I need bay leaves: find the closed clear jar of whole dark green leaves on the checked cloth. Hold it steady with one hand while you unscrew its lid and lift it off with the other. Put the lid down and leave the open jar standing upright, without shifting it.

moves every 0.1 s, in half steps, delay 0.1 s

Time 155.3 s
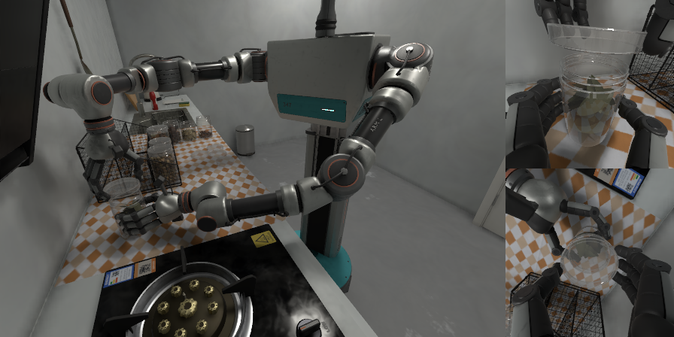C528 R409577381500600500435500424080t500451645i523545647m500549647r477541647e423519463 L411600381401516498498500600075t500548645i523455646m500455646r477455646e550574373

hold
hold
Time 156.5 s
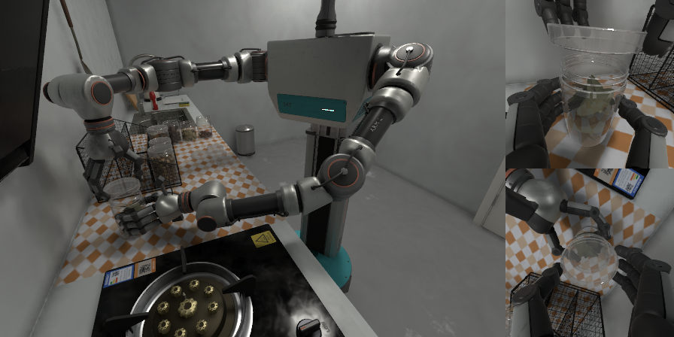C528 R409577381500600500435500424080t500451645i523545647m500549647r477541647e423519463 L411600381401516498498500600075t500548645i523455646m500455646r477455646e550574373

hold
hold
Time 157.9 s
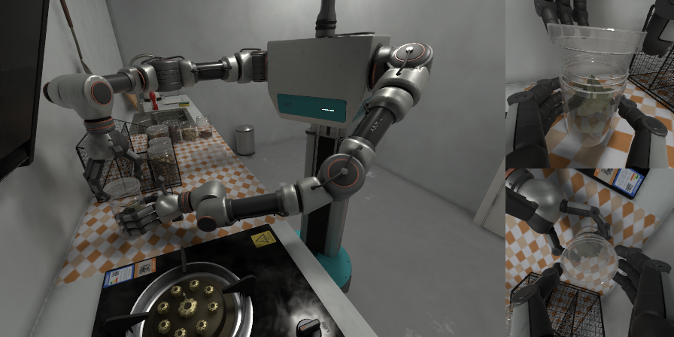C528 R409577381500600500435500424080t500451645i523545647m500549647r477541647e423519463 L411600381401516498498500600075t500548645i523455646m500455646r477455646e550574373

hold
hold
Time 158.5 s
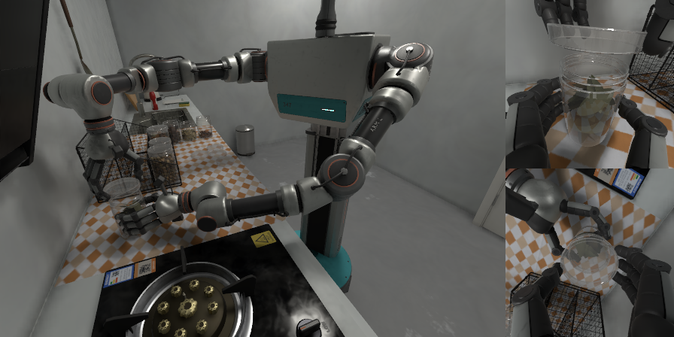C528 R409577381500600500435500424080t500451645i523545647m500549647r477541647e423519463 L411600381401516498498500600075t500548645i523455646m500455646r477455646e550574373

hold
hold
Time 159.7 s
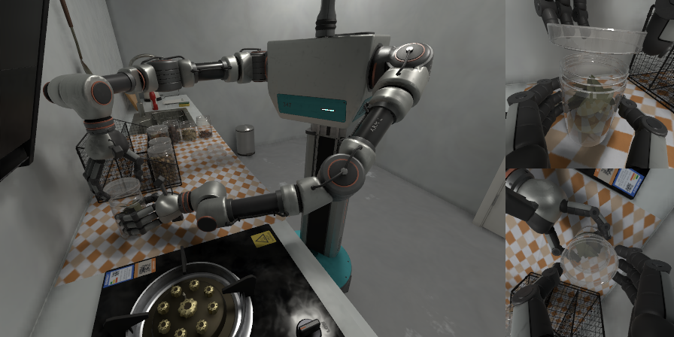C528 R409577381500600500435500424080t500451645i523545647m500549647r477541647e423519463 L411600381401516498498500600075t500548645i523455646m500455646r477455646e550574373

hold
R505500514 Lt500484499i500509500m500509500r500509500
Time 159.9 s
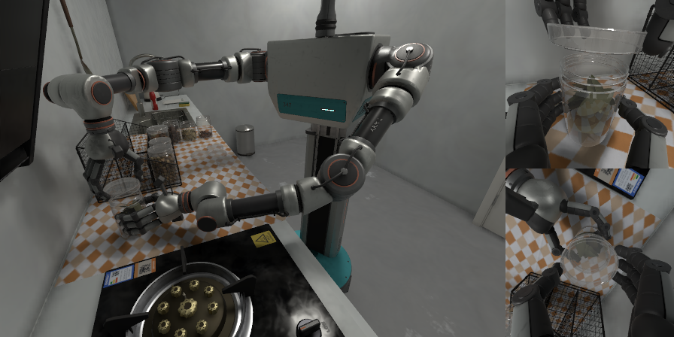C528 R409577381500600500435500424080t500451645i523545647m500549647r477541647e423519463 L411600381401516498498500600075t500548645i523455646m500455646r477455646e550574373

R512500527 Lt500501500i500500501m500500501r500500501
R521498546 Li500499500m500499500r500499500
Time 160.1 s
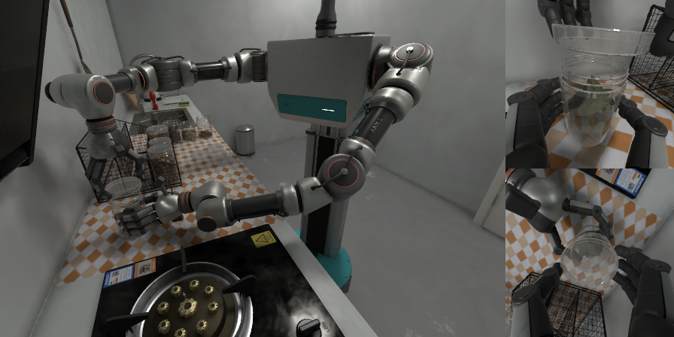C528 R411577384500600500435500424080t500451645i523545647m500549647r477541647e422519467 L411600381401516498498500600077t500549645i523454647m500454646r477454646e550574373

R531498563e470492567 Lt500501500i500499500m500499500r500499500
R540498580 Lt500501500i500498499m500498499r500499499
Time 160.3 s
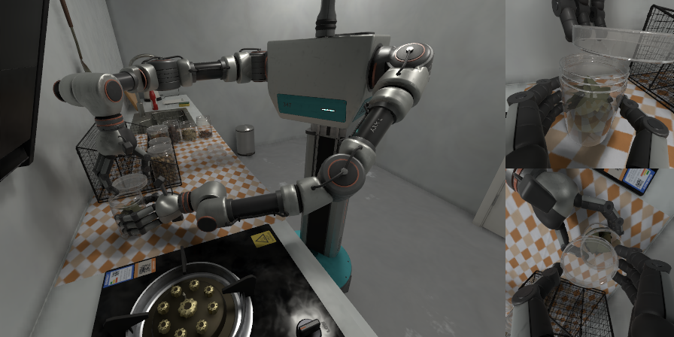C528 R414577391499600500435499424080t500451645i523545647m500549647r477541647e418518474 L411600381401516498498500600080t500551645i523453647m500453647r477453647e550573373

R549496589 Lt500501500i500498500m500498500r500498500
R557498590 Lt500507500i500491500m500491500r500491500
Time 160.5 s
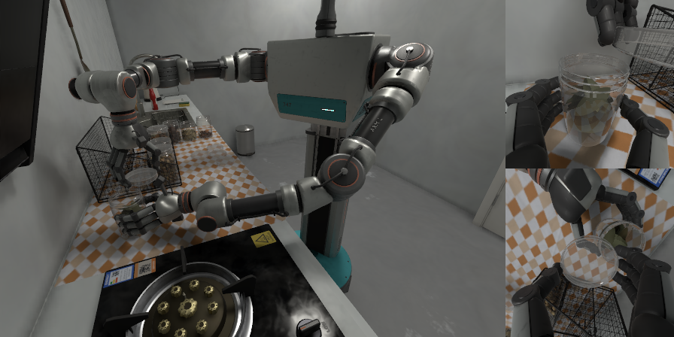C528 R419577400499600499435499424080t500451645i523545647m500549647r477541647e415518483 L411600381401516498498500600082t500552645i523452646m500452646r477452646e550573373

R564498588 L502500501t500514500i500487500m500487500r500485500
R569500584 L512498501i500488500m500488500r500487500
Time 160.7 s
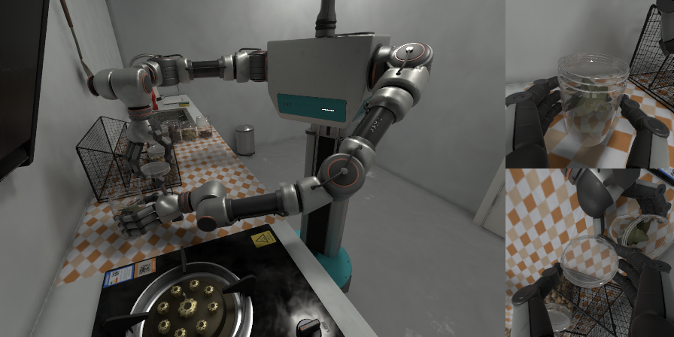C528 R424577407499600499435499424080t500451645i523545647m500549647r477541647e414518488 L411600381401516498498500600089t500554645i523448647m500448647r477448647e550573373

R573504579 L526496502t500508500r500493500
R572516574 L547492500
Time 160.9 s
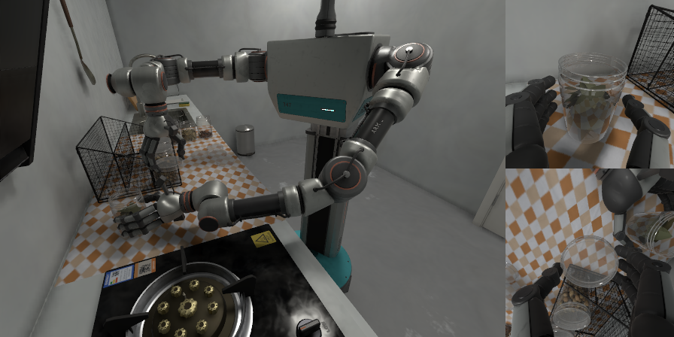C528 R434577418499600499435499424080t500451645i523545647m500549647r477541647e413518499 L414600381401516498498500600107t500563645i523439647m500439647r477438647e553577373

R570534567 L564488501
R556562552e499520524 L579482501
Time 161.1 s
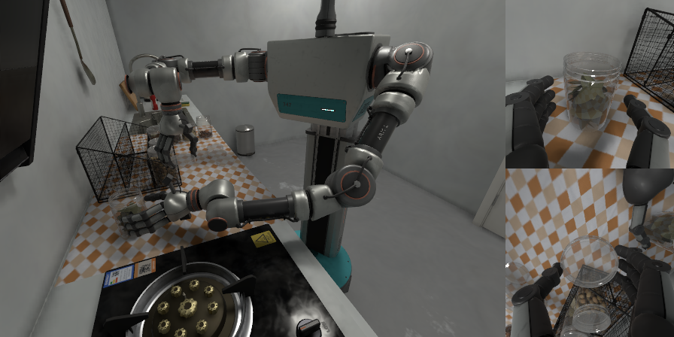C528 R442580426499600499435499424080t500451645i523545647m500549647r477541647e412520504 L421599381401517498498500600107t500563645i523438647m500438647r477438647e561585375

R538588536 L587474500
R518600519 L584466501
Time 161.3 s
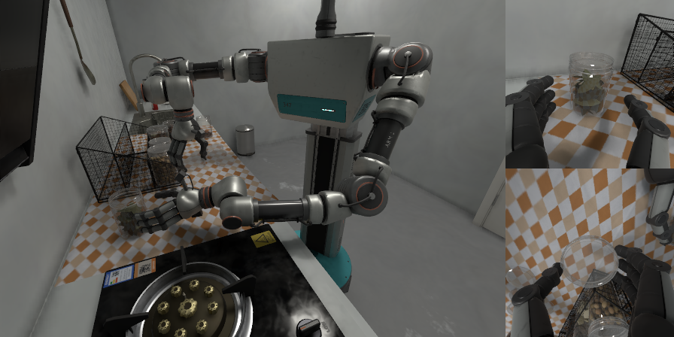C528 R445587429499600500435499424080t500451645i523545647m500549647r477541647e412521505 L428597381401517498498500600108t500564645i523438647m500438647r477438647e566589376

R507600508 L573462502
R500582503 L553470502t500499500
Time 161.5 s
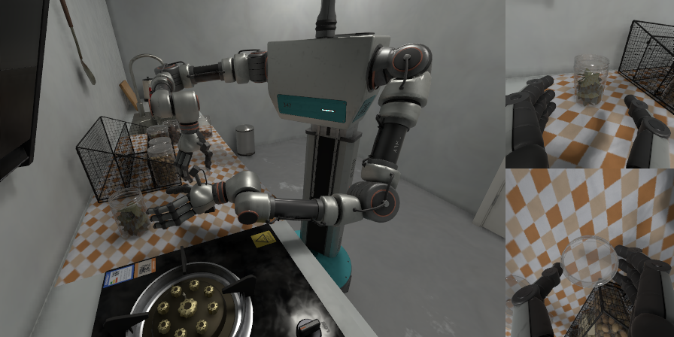C528 R447601431500600500435500424080t500451645i523545647m500549647r477541647e413528505 L439592381401516498498500600108t500564645i523438647m500438647r477438647e579596378

R500556500 L535480504
R500536500 L516490502
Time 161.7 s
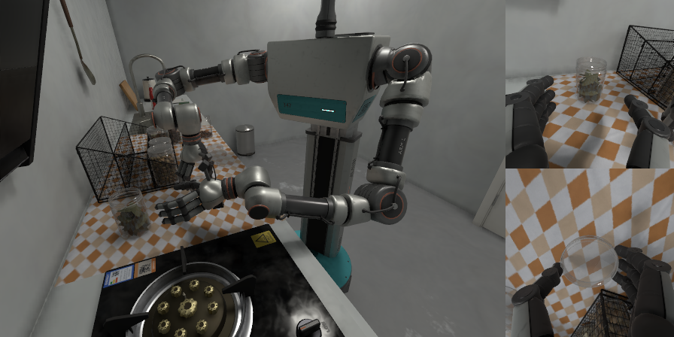C528 R447607431500600500435500424080t500451645i523545647m500549647r477541647e413531504 L443590381401516498498500600108t500564645i523438647m500438647r477438647e582597379

R500524500 L504496501
R500516500
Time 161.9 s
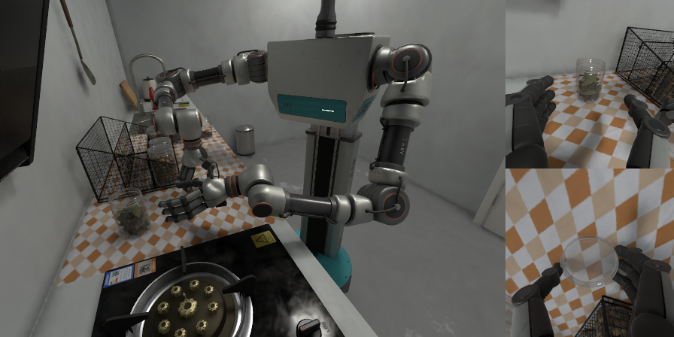C528 R447610431500600500435500424080t500451645i523545647m500549647r477541647e413532504 L444589381401516498498500600108t500563645i523438647m500438647r477438647e583597379

R500512500
hold
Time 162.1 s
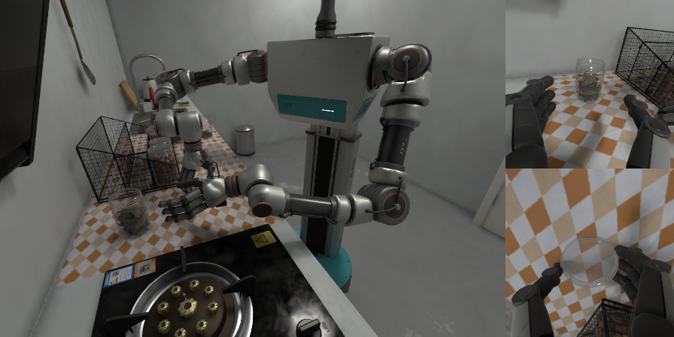C528 R447611431500600500435500424080t500451645i523545647m500549647r477541647e413532504 L444589381401516498498500600108t500563645i523438647m500438647r477438647e583597379

hold
R500500500
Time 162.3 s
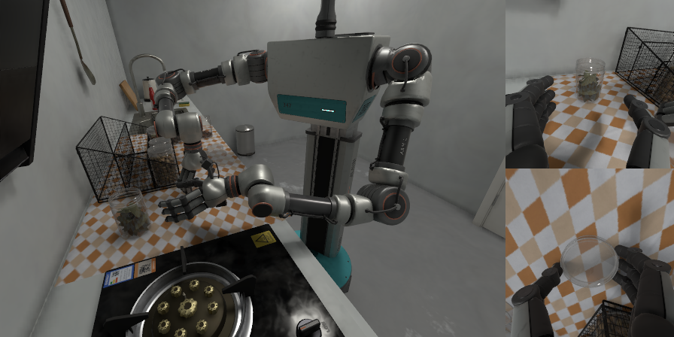C528 R447612431500600500435500424080t500451645i523545647m500549647r477541647e414533504 L444589381401516498498500600108t500563645i523438647m500438647r477438647e583597379

hold
hold
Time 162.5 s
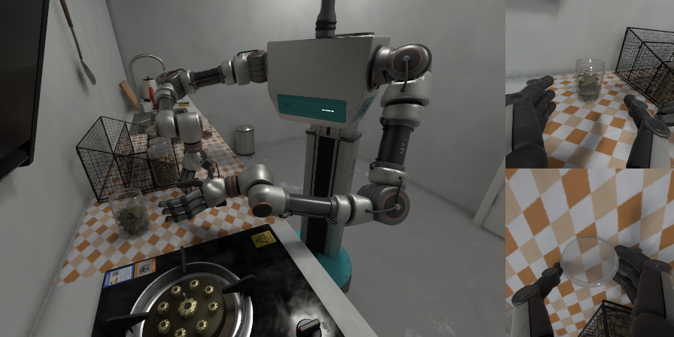C528 R447612431500600500435500424080t500451645i523545647m500549647r477541647e414533504 L444589381401516498498500600108t500563645i523438647m500438647r477438647e583597379

Rt500518499i500490500m500487500r500492500
Rt500502500i500499500m500499500r500499500
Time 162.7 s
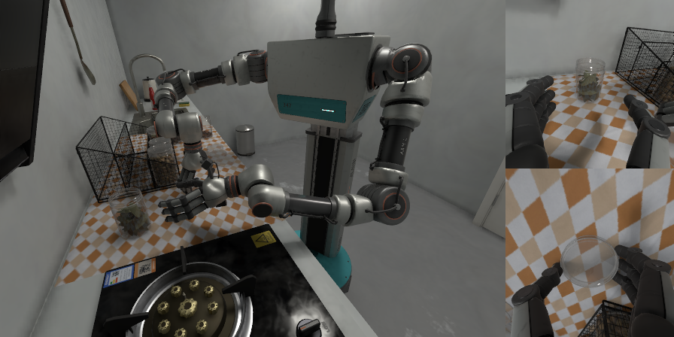C528 R447612431500600500435500424081t500451645i523545647m500549647r477541647e414533504 L444589381401516498498500600108t500563645i523438647m500438647r477438647e583597379

Rt500499500i500501500m500501500r500501500
Rt500499500i500502500m500502500r500502500
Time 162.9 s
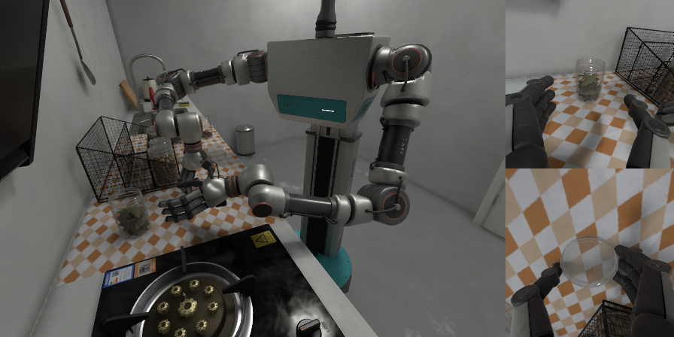C528 R447612431500600500435500424083t500449645i523546647m500550647r477542647e414533504 L444589381401516498498500600108t500563645i523438647m500438647r477438647e583597379

Rt500499500i500502500m500502500r500502500
Rt500498500i500503500m500503500r500503500
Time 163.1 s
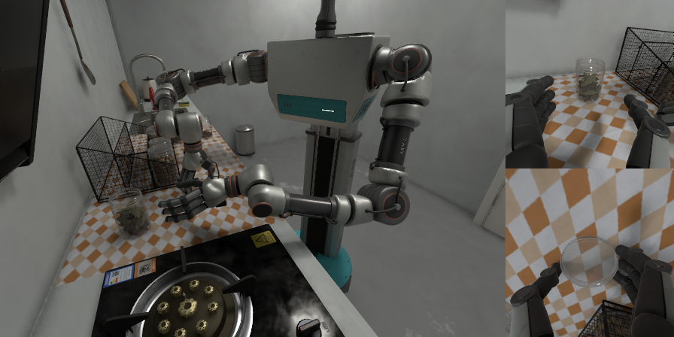C528 R447612431500600500435500424086t500448645i523547647m500551647r477543647e414533504 L444589381401516498498500600108t500563645i523438647m500438647r477438647e583597379

Rt500494500i500508500m500506500r500511500
Ri500507500m500505500r500512500
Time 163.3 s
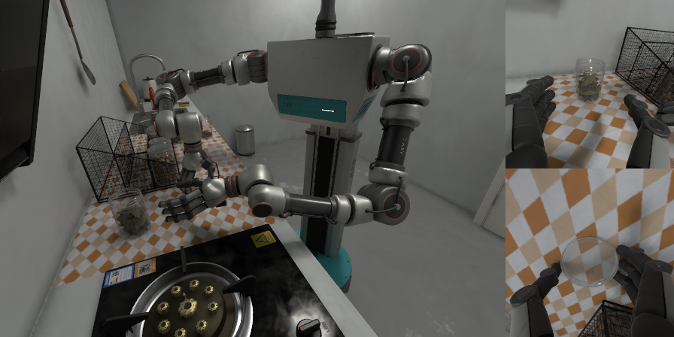C528 R447612431500600500435500424089t500446645i523550647m500553647r477546647e414533504 L444589381401516498498500600108t500563645i523438647m500438647r477438647e583597379

Rt500497500i500504500m500502500r500508500
Rm500498500
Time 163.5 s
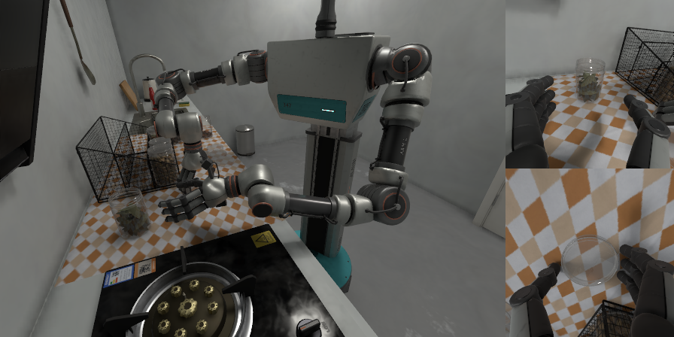C528 R447612431500600500435500424095t500443645i523554647m500556647r477554647e414533504 L444589381401516498498500600108t500563645i523438647m500438647r477438647e583597379

R500494500t500498500i500503500m500501500r500503500
R500482500t500493500i500508500m500506500r500508500
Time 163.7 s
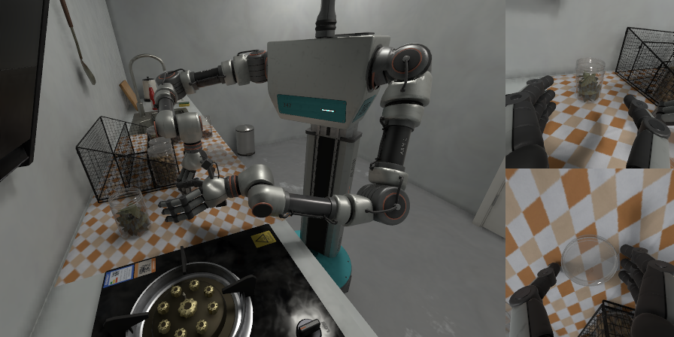C528 R447611431500600500435500424093t500444645i523554647m500555647r477555647e414533504 L444589381401516498498500600108t500563645i523438647m500438647r477438647e583597379

R500466500m500507500
R500448500t500494500
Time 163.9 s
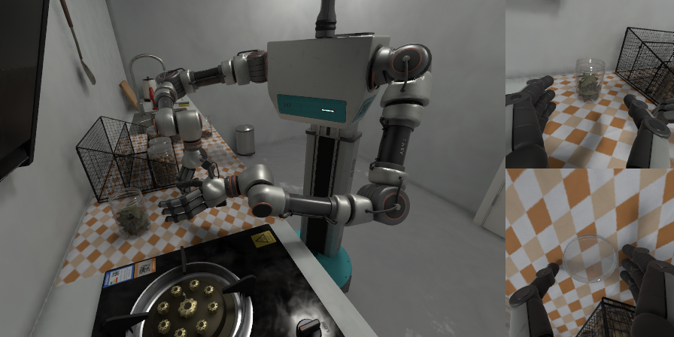C528 R447608431500600500435500424103t500439645i523560647m500560647r477560647e413531505 L444589381401516498498500600108t500563645i523438647m500438647r477438647e583597379

R500432500e496466505
R502422501e495458506
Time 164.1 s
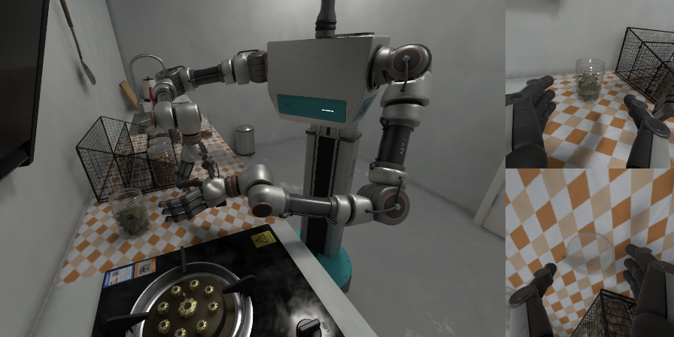C528 R447600431500600500435500424107t500437645i523561647m500562647r477562647e413528505 L444589381401516498498500600108t500563645i523438647m500438647r477438647e583597378

R500428500
R500446500
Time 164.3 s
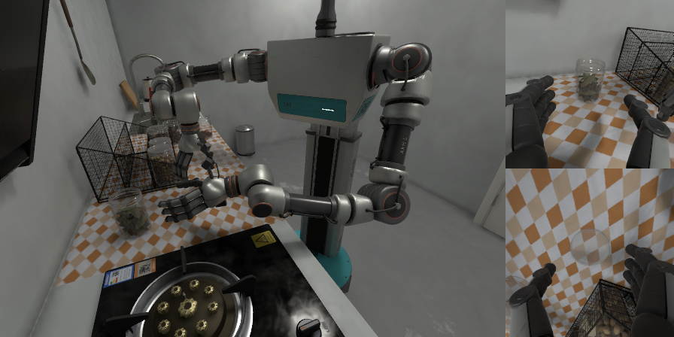C528 R447594431500600500435500424107t500437645i523561647m500562647r477562647e413525506 L444589381401516498498500600108t500563645i523438647m500438647r477438647e583597378

R498468499
R498488499
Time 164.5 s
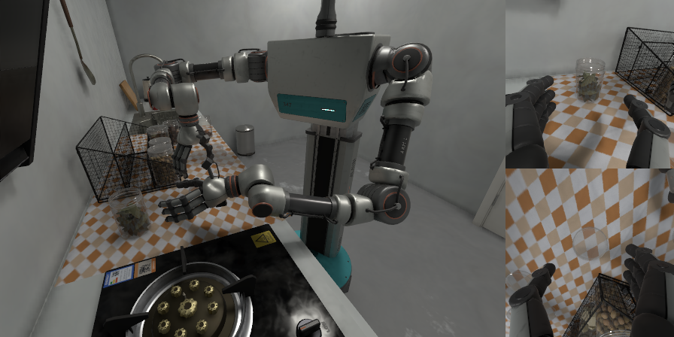C528 R447588431500600500435500424108t500436645i523561647m500562647r477562647e412522506 L444589381401516498498500600108t500563645i523438647m500438647r477438647e583597378

hold
R500500500
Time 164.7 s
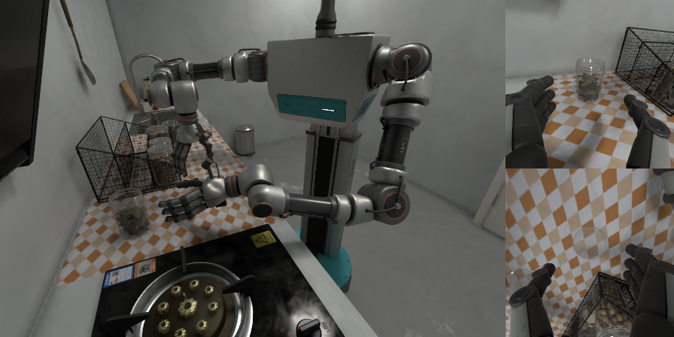C528 R447588431500600500435500424108t500436645i523561647m500562647r477562647e412522506 L444589381401516498498500600108t500563645i523438647m500438647r477438647e583597378

hold
hold
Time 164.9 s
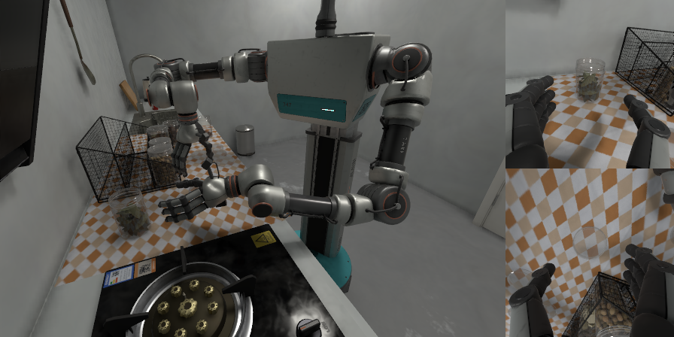C528 R447588431500600500435500424108t500436645i523561647m500562647r477562647e412522506 L444589381401516498498500600108t500563645i523438647m500438647r477438647e583597378

hold
hold
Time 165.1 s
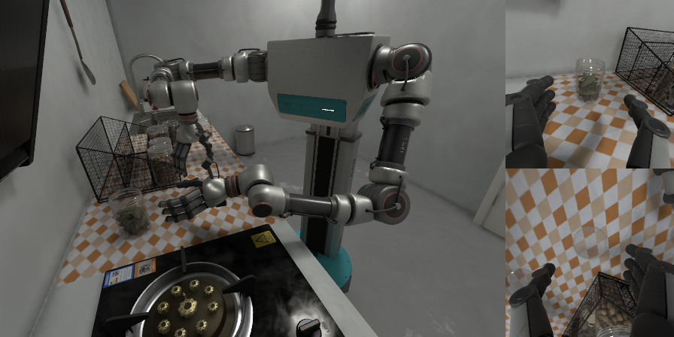C528 R447588431500600500435500424108t500436645i523561647m500562647r477562647e412522506 L444589381401516498498500600108t500563645i523438647m500438647r477438647e583597378

hold
hold
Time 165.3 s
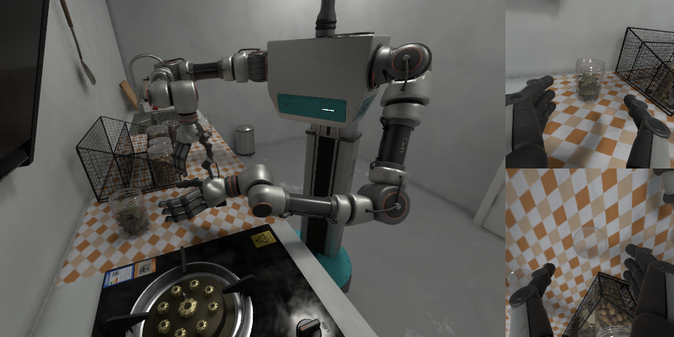C528 R447588431500600500435500424108t500436645i523561647m500562647r477562647e412522506 L444589381401516498498500600108t500563645i523438647m500438647r477438647e583597378

hold
hold
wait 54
done
